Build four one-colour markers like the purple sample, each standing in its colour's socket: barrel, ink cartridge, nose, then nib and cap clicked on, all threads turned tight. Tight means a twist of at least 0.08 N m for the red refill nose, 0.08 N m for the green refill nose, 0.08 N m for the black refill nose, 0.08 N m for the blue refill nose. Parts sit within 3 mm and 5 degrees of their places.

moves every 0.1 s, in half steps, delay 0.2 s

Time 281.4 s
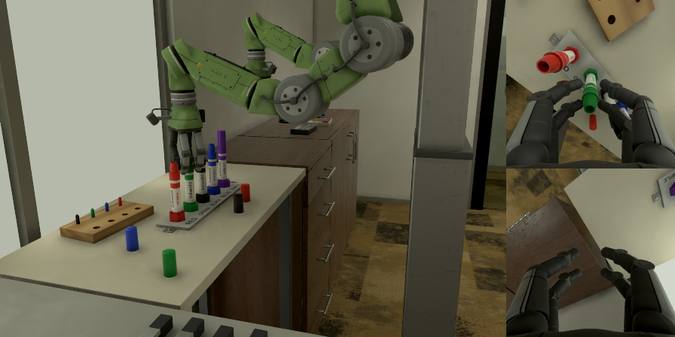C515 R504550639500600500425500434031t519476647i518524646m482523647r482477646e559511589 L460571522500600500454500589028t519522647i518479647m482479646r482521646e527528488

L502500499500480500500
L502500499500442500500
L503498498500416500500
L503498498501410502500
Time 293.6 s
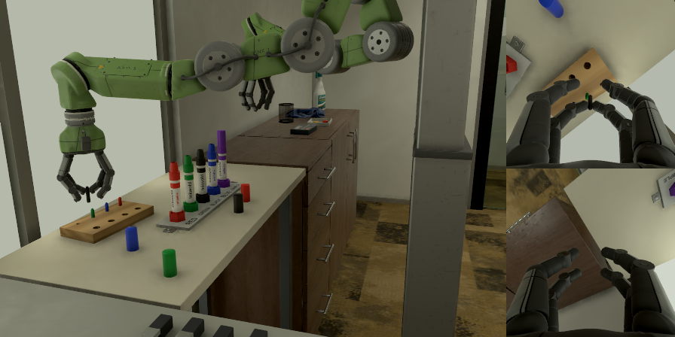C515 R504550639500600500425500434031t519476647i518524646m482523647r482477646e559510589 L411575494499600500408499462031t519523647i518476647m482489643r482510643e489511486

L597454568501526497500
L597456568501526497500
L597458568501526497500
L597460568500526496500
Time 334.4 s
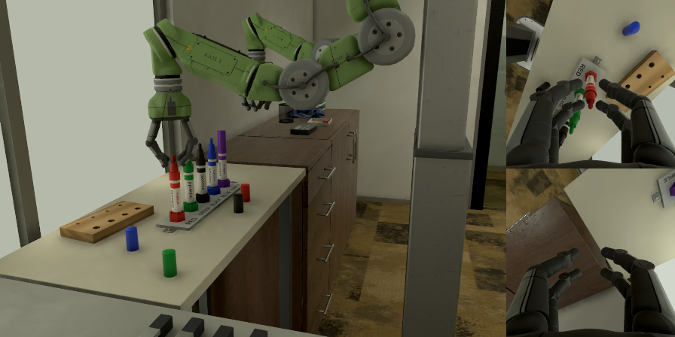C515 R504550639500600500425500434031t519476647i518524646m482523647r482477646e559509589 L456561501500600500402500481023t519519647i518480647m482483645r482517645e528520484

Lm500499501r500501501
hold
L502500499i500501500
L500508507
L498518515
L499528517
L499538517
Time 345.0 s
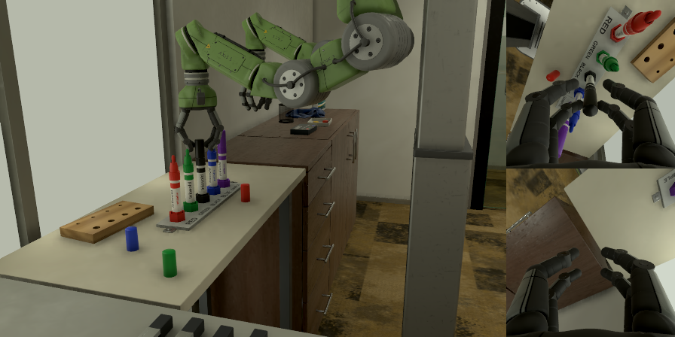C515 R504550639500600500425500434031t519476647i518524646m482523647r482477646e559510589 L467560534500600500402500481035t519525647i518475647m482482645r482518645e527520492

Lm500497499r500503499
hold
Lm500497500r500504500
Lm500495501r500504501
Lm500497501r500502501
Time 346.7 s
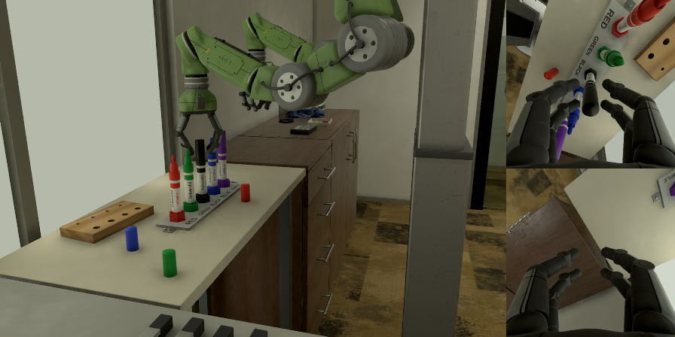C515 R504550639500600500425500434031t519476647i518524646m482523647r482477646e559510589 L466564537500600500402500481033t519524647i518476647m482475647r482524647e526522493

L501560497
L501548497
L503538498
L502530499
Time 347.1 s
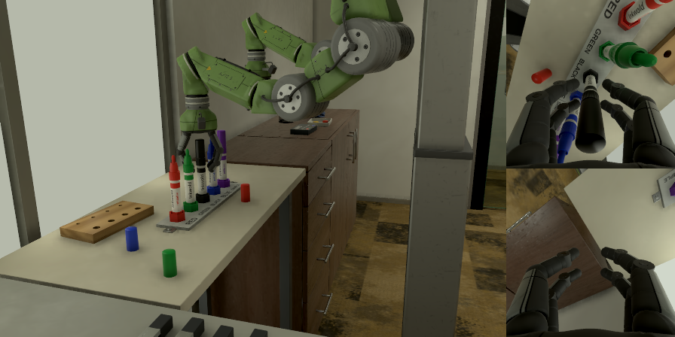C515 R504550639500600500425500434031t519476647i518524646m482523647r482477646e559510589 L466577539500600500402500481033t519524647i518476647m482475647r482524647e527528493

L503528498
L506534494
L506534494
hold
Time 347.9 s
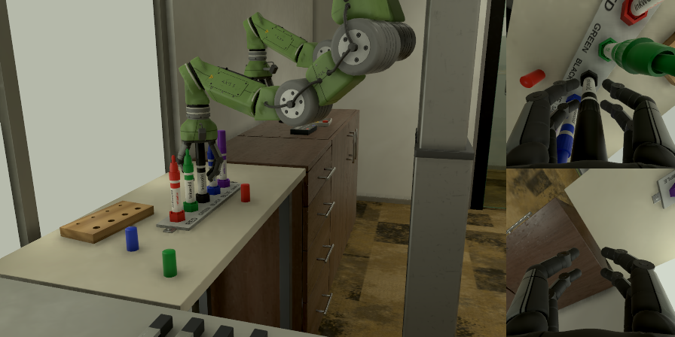C515 R504550639500600500425500434031t519476647i518524646m482523647r482477646e558510589 L466581539498600501402498481033t519524647i518476647m482475647r482524647e527530493

L503422498
L503394498
L505392497
L505410497
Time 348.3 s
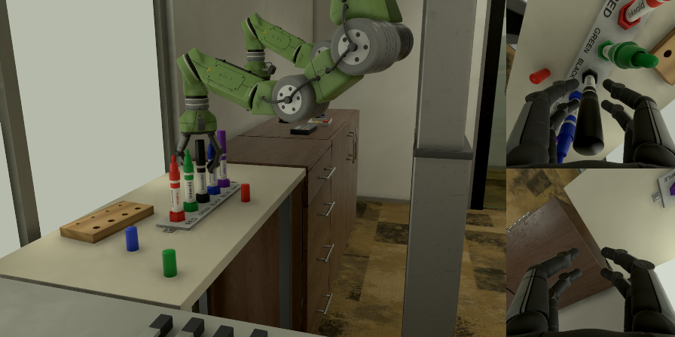C515 R503550639500600500425500434031t519476647i518524646m482523647r482477646e558510589 L466573539500600500402500481035t519525647i518475647m482475647r482526647e527527493

L506432499
L522458498501502497500
L543478498501506497500
L566492498500510500500
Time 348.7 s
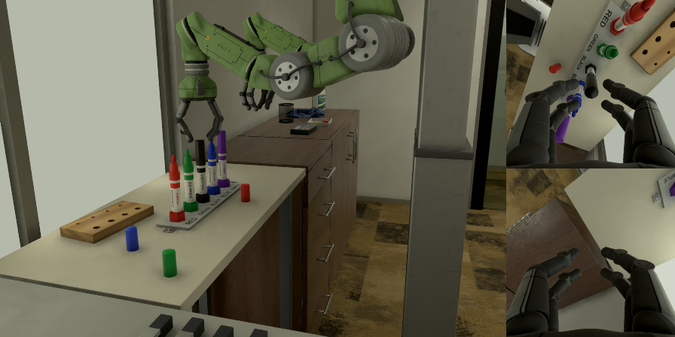C515 R504550639500600500424500434031t519476647i518524646m482523647r482477646e559510589 L467554539499600500402499481035t519525647i518475647m482475647r482526647e525516494

L584506496500512500500
L581524496500514500500
L568544497499514498500
L550570498499514498500
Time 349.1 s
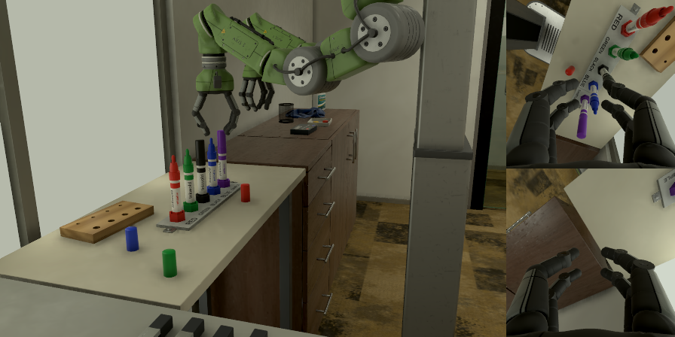C515 R504550639500600500425500434031t519476647i518524646m482523647r482477646e559510589 L480552539499600501401500488035t519525647i518475647m482475647r482526647e534514489

L537590499499516498500
L525594499500516500500
L515586498502514499500
L508564498502510499500
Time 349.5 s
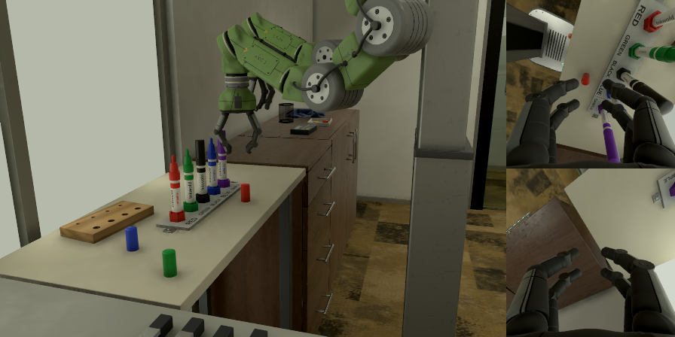C515 R504550639500600500425500434031t519476647i518524646m482523647r482477646e558510589 L492566538500600500400500499035t519525647i518475647m482475647r482526647e541523483

L505544497501506502500
L503526498
L502512499
L502504499
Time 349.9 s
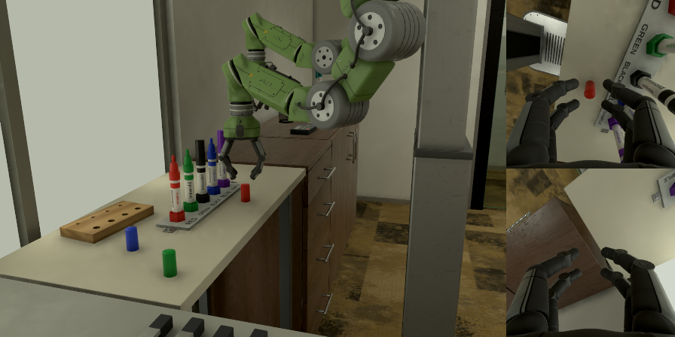C515 R504550639500600500425500434031t519476647i518524646m482523647r482477646e559510589 L494581538500600500400500507035t519525647i518475647m482475647r482526647e544531481

hold
hold
hold
hold
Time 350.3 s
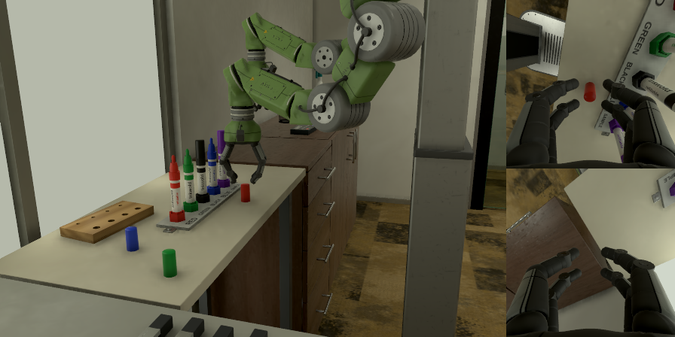C515 R504550639500600500425500434031t519476647i518524646m482523647r482477646e559510589 L494583538500600500400500507035t519525647i518475647m482475647r482526647e544531480

L502516499
L502530499
L502534499
L502532499
L502522496500500500500
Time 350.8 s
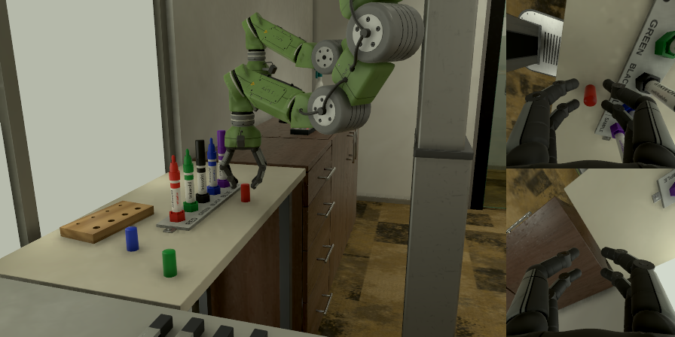C515 R504550639500600500425500434031t519476647i518524646m482523647r482477646e559510589 L494587538500600500400500507035t519525647i518475647m482475647r482526647e544532480

L502512496
hold
L502500499
hold
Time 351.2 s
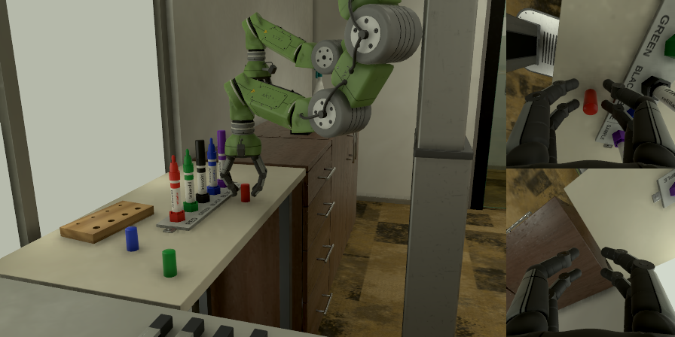C515 R504550639500600500425500434031t519476647i518524646m482523647r482477646e559510589 L494592538500600500400500507035t519525647i518475647m482475647r482526647e544534480

hold
Lm500503501r500497501
Lm500506499r500494499
Lm500506499r500494499
Lm500506498r500494498
Lm500506498r500494498
Lm500506498r500494498
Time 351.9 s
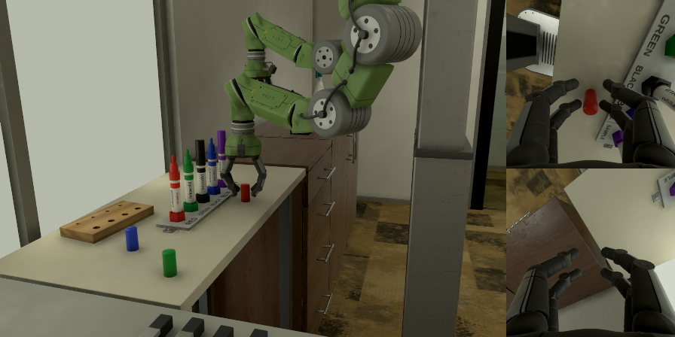C515 R504550639500600500425500434031t519476647i518524646m482523647r482477646e559510589 L494592538500600500400500507035t519525647i518475647m482479646r482521646e544534480

Lm500506498r500494498
Lm500506498r500494498
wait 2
L502484499
L501466497
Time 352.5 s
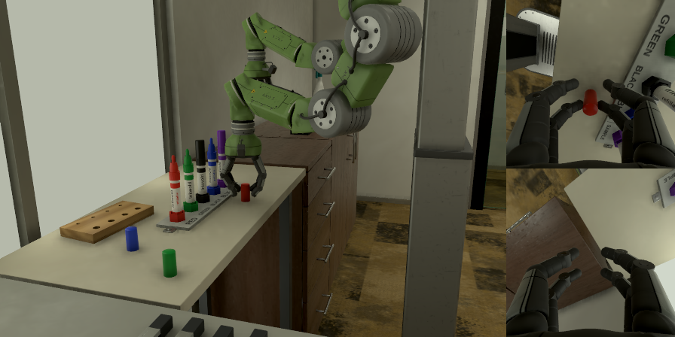C515 R504550639500600500425500434031t519476647i518524646m482523647r482477646e559510589 L494592538500600500400500507035t519525647i518475647m482482645r482518645e544534480

L497440495500498500500
L490418487500494500500
L475404473500490500500
L458402457499488498500
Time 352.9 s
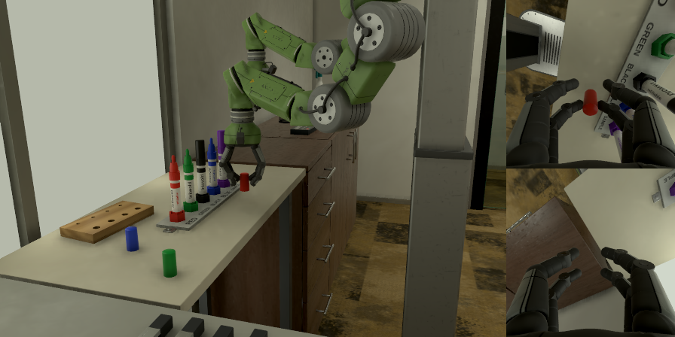C515 R504550639500600500425500434031t519476647i518524646m482523647r482477646e559510589 L493582538500600500400500506035t519525647i518475647m482482645r482518645e544532480

L442410442499486498500
L431422432500484500500
L424432424500484500500
L421444419497486499500
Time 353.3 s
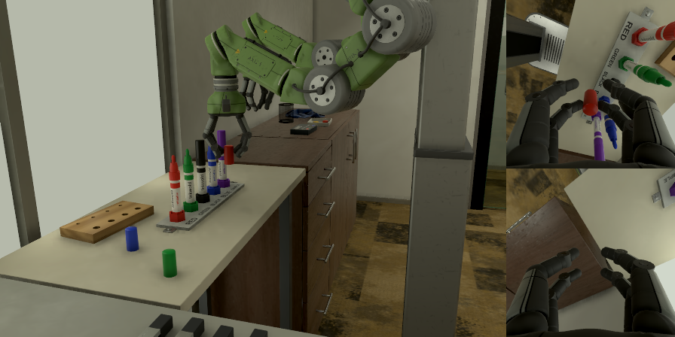C515 R504550639500600500425500434031t519476647i518524646m482523647r482477646e559510589 L483562528500600501400500496035t519525647i518475647m482482645r482518645e542523482

L420452420498486501500
L423456422498486501500
L435466434498490501500
L450480448498494501500
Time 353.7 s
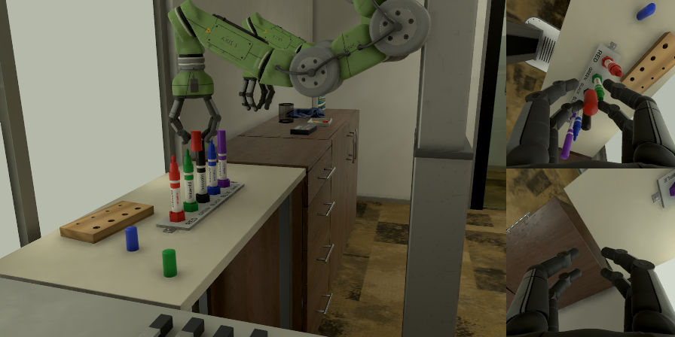C515 R504550639500600500425500434031t519476647i518524646m482523647r482477646e559510589 L465550511501600501401501485035t519525647i518475647m482482645r482518645e534514484

L469498467
L486512485
L497512495
L502506499
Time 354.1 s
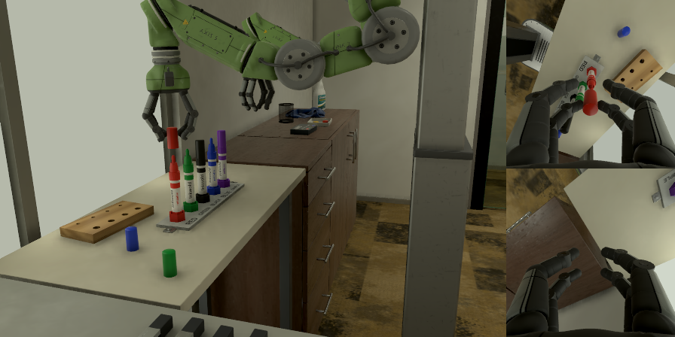C515 R504550639500600500425500434031t519476647i518524646m482523647r482477646e559510589 L456547501501600500402501481035t519525647i518475647m482482645r482518645e526511484

hold
L502502499
hold
hold
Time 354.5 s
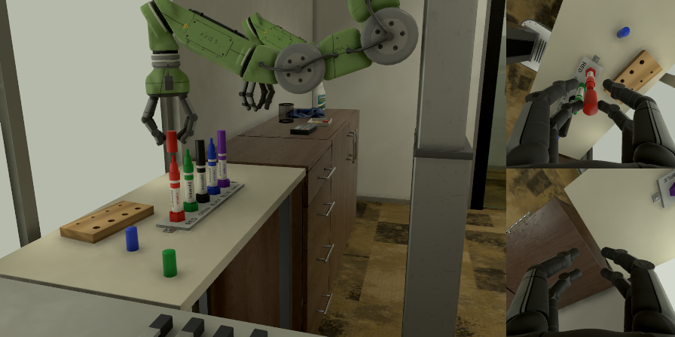C515 R504550639500600500425500434031t519476647i518524646m482523647r482477646e559510589 L456549501500600500402500482035t519525647i518475647m482482645r482518645e526512484

hold
L503506498
L504514500
L503518501
L502520499
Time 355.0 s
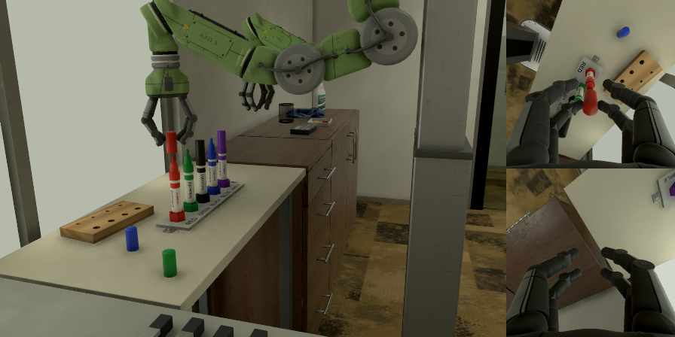C515 R504550639500600500425500434031t519476647i518524646m482523647r482477646e559510589 L455550501500600500402500482035t519525647i518475647m482482645r482518645e526513484

L502522499
L502524499
L502526499e504512500
L503528498e506506499
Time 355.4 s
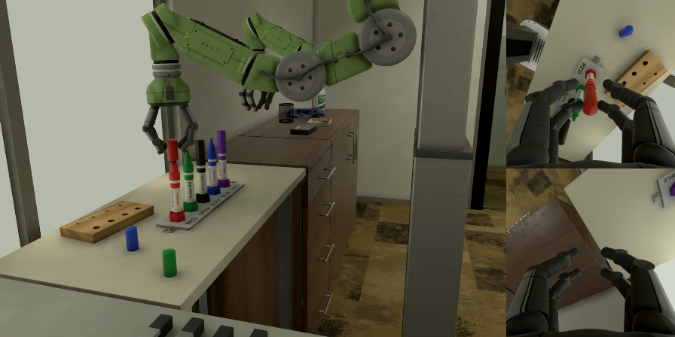C515 R504550639500600500425500434031t519476647i518524646m482523647r482477646e559510589 L456554501501600500402501481035t519525647i518475647m482482645r482518645e526517484

L503520498e506504499
L502510499e502502499
Le500500500
hold
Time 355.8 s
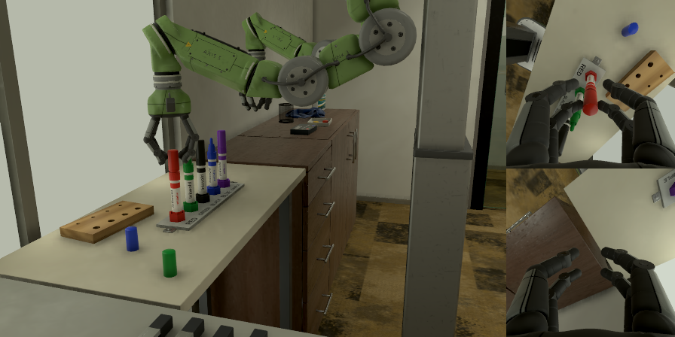C515 R504550639500600500425500434031t519476647i518524646m482523647r482477646e559510589 L456560501501600500402501482035t519525647i518475647m482482645r482518645e527519484

hold
Lt500499500i500501500m500497500r500503500
Lm500497499r500503499
hold
Lm500497500r500503500
Lm500495501r500505501
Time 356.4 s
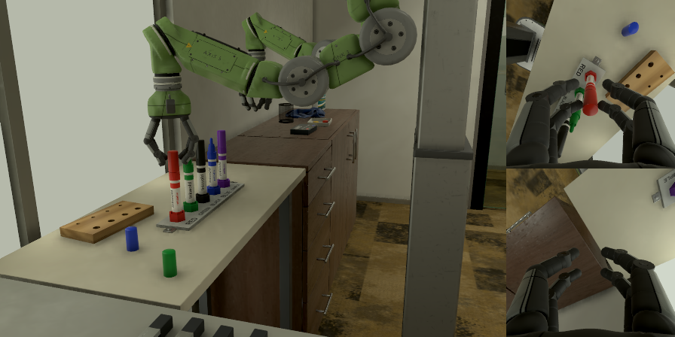C515 R504550639500600500425500434031t519476647i518524646m482523647r482477646e559510589 L456560501500600500402500482033t519524647i518475647m482480644r482520644e528519484

Lm500497501r500503501
Lm500498501r500501501
Lr500500501
Lm500499501
Lr500501501
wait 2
L500508507m500501500r500499500
L499520517
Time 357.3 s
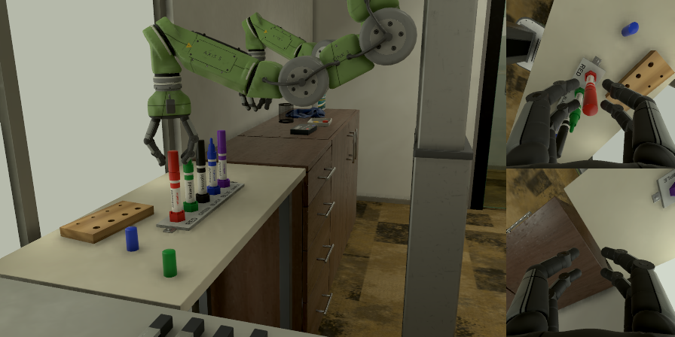C515 R504550639500600500425500434031t519476647i518524646m482523647r482477646e559510589 L456560501500600500402500482033t519524647i518475647m482475646r482525646e528519484

L498526520
L499534517
L499552510501500502500
L501566502
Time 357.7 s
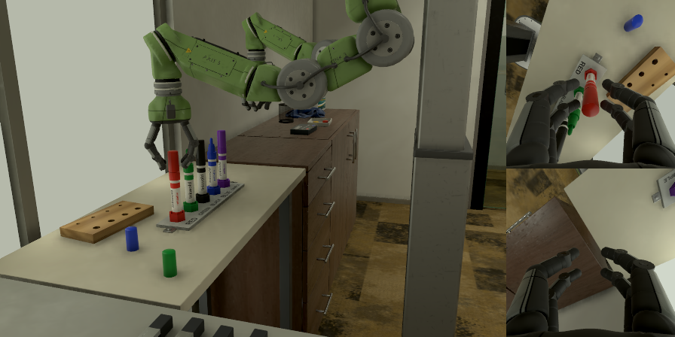C515 R504550639500600500425500434031t519476647i518524646m482523647r482477646e559510589 L455564504501600500402501482033t519524647i518475647m482476646r482524646e527520484

L502560499
L503548498
L503536498
L502528499
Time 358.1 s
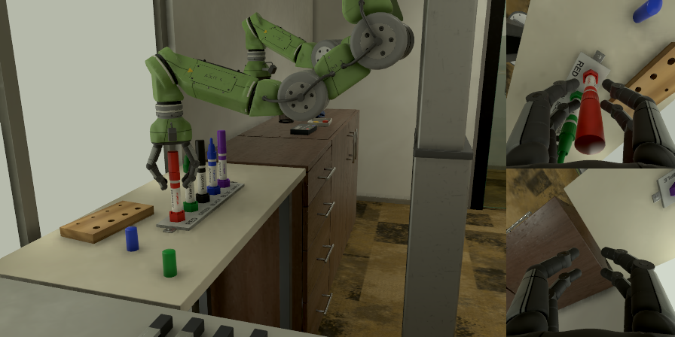C515 R504550639500600500425500434031t519476647i518524646m482523647r482477646e559510589 L455577506500600500402500482033t519524647i518476647m482476646r482524646e528526484

L502528499
L505532497
L507534496
hold
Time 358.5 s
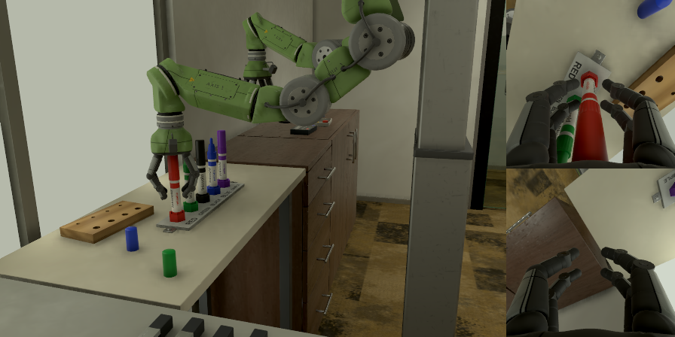C515 R504550639500600500424500434031t519476647i518524646m482523647r482477646e559510589 L454581506499600500402499482033t519524647i518476647m482476646r482524646e528528484

hold
L507518496t500501499i500499500m500499500r500502500
L507498496
L505458497t500501500
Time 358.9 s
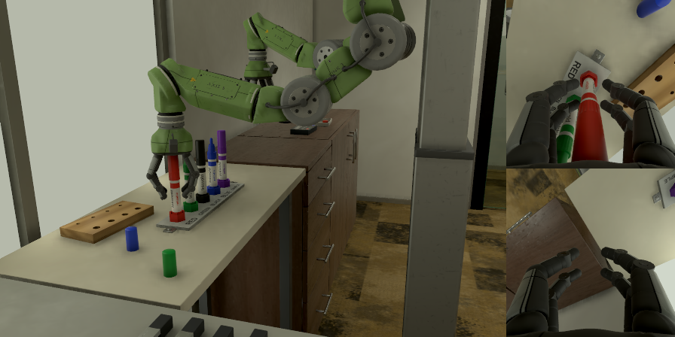C515 R505550639500600500425500434031t519476647i518524646m482523647r482477646e559510589 L454581506498600500402498482033t519524647i518476647m482476646r482524646e528529484

L502416496
L503392498
L506390499
L503410498
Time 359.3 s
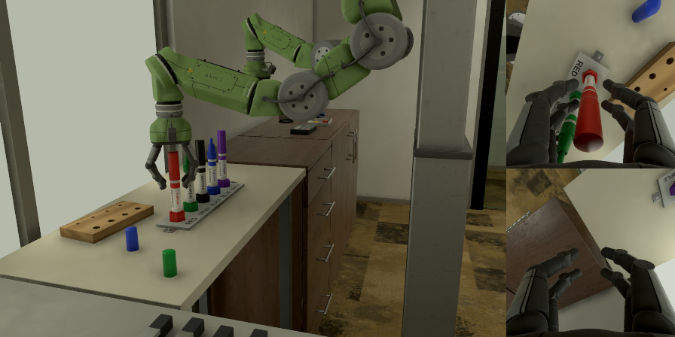C515 R503550639500600500425500434031t519476647i518524646m482523647r482477646e558510589 L454572505500600500402500482035t519525647i518475647m482475646r482526646e528525484

L499436491
L489462469501492497500
L481482444502482499500
L470494415500470500500
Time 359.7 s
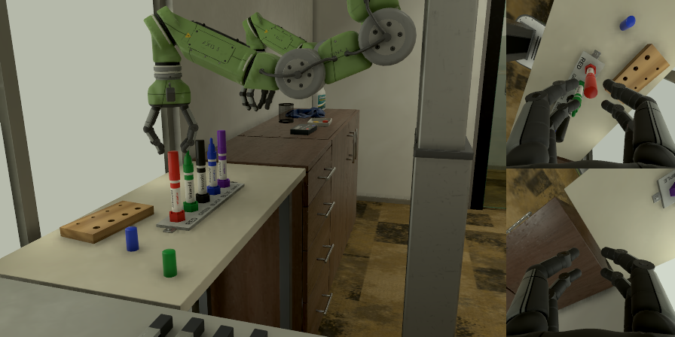C515 R504550639500600500424500434031t519476647i518524646m482523647r482477646e559510589 L455553505499600500402499482035t519526647i518475647m482475646r482526646e526514485

L465502395500458500500
L468516396500454500500
L472534407498456501500
L474560422498456501500
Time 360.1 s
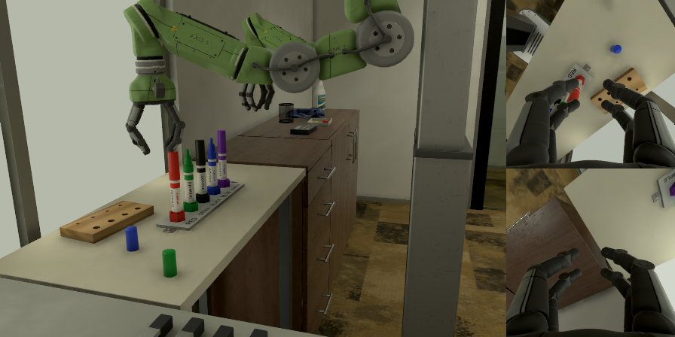C515 R504550639500600500425500434031t519476647i518524646m482523647r482477646e559510589 L448552488501600501408501460035t519526647i518475647m482475646r482526646e522512481

L478584436498454501500
L486596457498456501500
L495594475497460502500
Re498498501 L498574489497472502500e504538500
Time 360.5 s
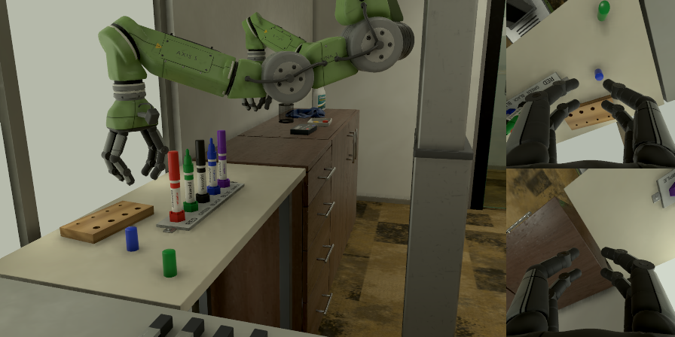C515 R504550639500600500425500434031t519476647i518524646m482523647r482477646e559510589 L442564470501600501427502432035t519526647i518475647m482475646r482526646e517517477

L502552496499486503500
L503530501499494503500
L503516501
hold
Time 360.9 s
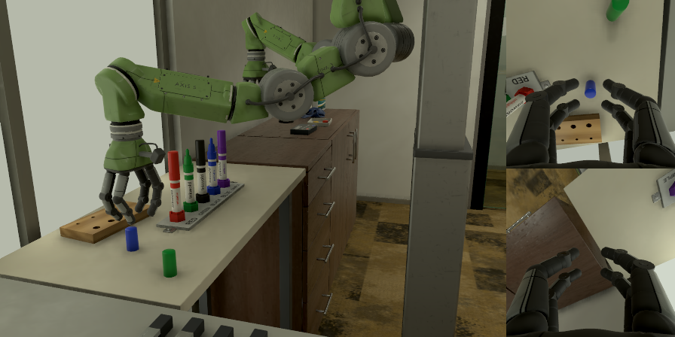C515 R504550639500600500425500434031t519476647i518524646m482523647r482477646e559510589 L441581467501600501443501418035t519526647i518475647m482475646r482526646e517525476

L503502501
hold
L502500499
hold
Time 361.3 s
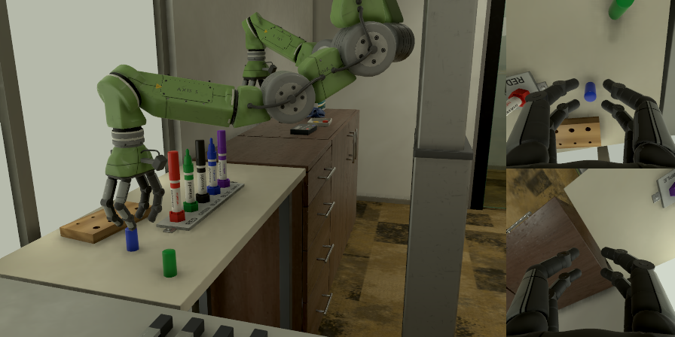C515 R504550639500600500425500434031t519476647i518524646m482523647r482477646e559510589 L441583467500600500444500417035t519526647i518475647m482475646r482526646e518526476

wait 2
L502514499
L502530499
L500534500
L500530500
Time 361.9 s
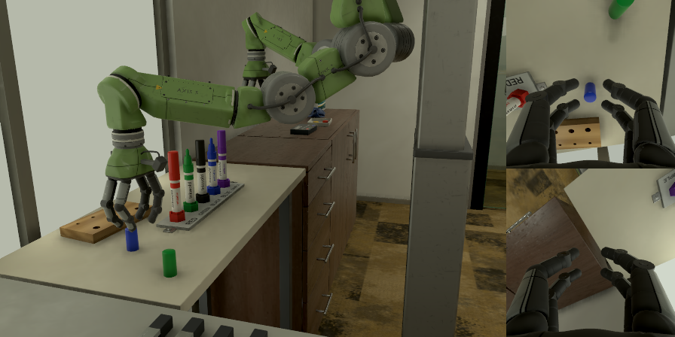C515 R504550639500600500425500434031t519476647i518524646m482523647r482477646e559510589 L441584467500600500444500417035t519526647i518475647m482475646r482526646e518526476

L503522501
L503512501
hold
hold
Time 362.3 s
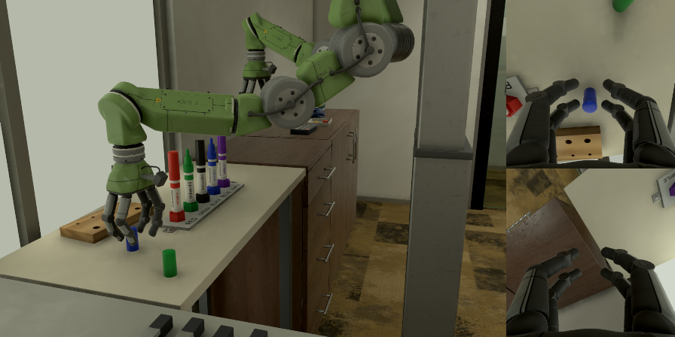C515 R504550639500600500425500434031t519476647i518524646m482523647r482477646e559510589 L441591467500600500444500417035t519526647i518475647m482475646r482526646e518528476

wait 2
Lm500503501r500497501
Lm500506498r500494498
Lm500506498r500494498
Lm500506498r500494498
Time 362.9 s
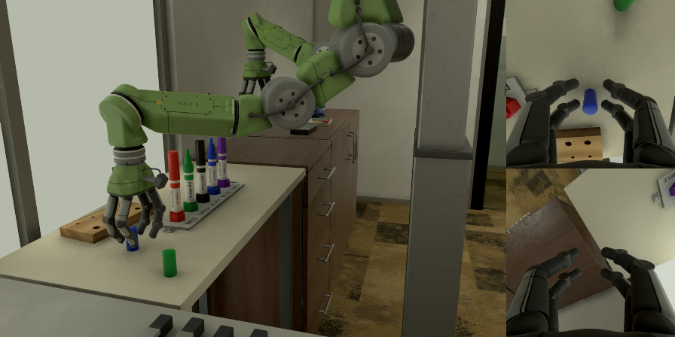C515 R504550639500600500425500434031t519476647i518524646m482523647r482477646e559510589 L441592467500600500444500417035t519526647i518475647m482476647r482525647e518528476

Lm500506498r500494498
hold
Lm500506498r500494498
hold
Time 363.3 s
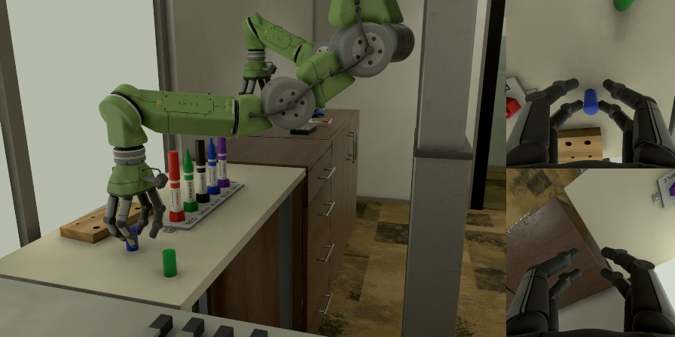C515 R504550639500600500425500434031t519476647i518524646m482523647r482477646e559510589 L441592467500600500444500417035t519526647i518475647m482482645r482519645e518528476

hold
L502486499
L502468499
L502442503500502500500
L499418514500506500500
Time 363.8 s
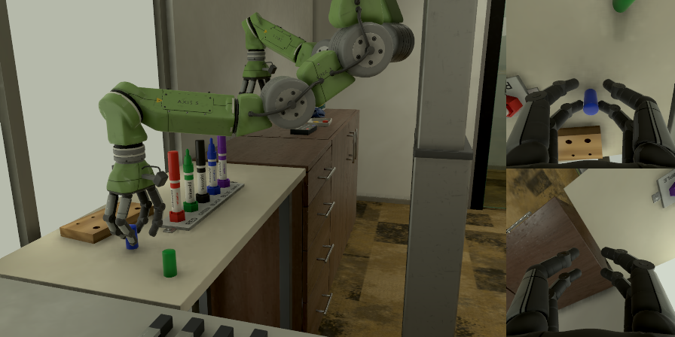C515 R504550639500600500425500434031t519476647i518524646m482523647r482477646e559510589 L441590467500600500444500417035t519526647i518475647m482482644r482519644e518528476

L500402535500516500500
L502398555502524499500
L506406573501526497500
L511418589501528497500
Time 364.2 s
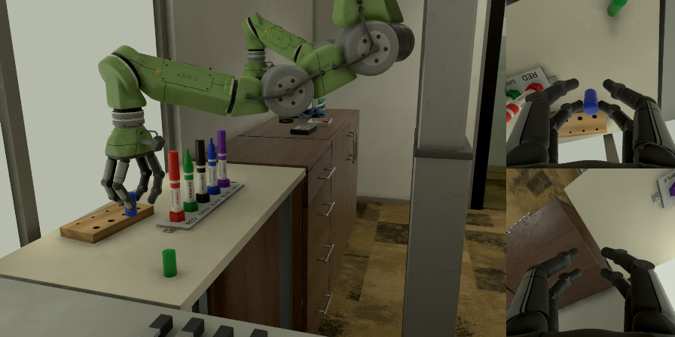C515 R504550639500600500425500434031t519476647i518524646m482523647r482477646e559510589 L441572472499600500437499422035t519526647i518475647m482482644r482519644e518522477

L518432601500528500500
L525444608502528499500
L535454610501530497500
L543462612501530497500
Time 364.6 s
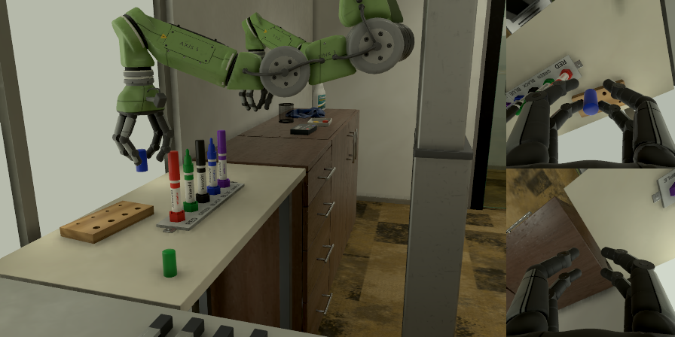C515 R504550639500600500425500434031t519476647i518524646m482523647r482477646e559510589 L444555492499600500423499437035t519526647i518475647m482482644r482519644e518514482

L552470611502528499500
L558474610502528499500
L563478605502528499500
L564480604502528499500
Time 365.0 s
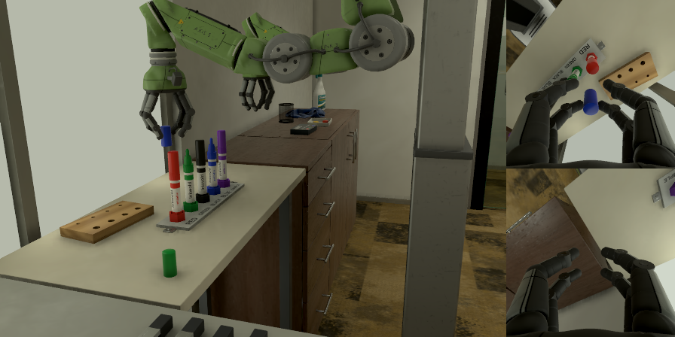C515 R504550639500600500425500434031t519476647i518524646m482523647r482477646e559510589 L453547516500600499411499455035t519526647i518475647m482482644r482519644e521508488

L563486602502528499500
L561492599502526499500
L549502582502518499500
L536512560502510499500
